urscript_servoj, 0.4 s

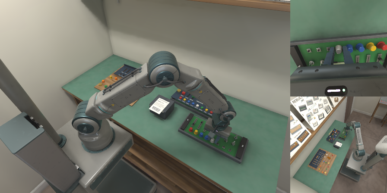R joints 52 50 0 88 0 43 -52, 414 -456 48, 0 0 -100, 1 100 0, 24. Torso joints 596. Base. Camera -138 -483 820, 56 46 -69, 59 -81 -6
servoj([0.9114, 0.8643, 0.0005, 1.5352, -0.0005, 0.7446, -0.9035])
rq_move(200)
set_torso([0.596])
set_base([0.000, 0.000, 0.0000])

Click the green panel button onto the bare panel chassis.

servoj([0.9119, 0.8467, 0.0012, 1.5388, -0.0001, 0.7586, -0.9040])
rq_move(212)
set_base([0.000, 0.000, -0.0002])
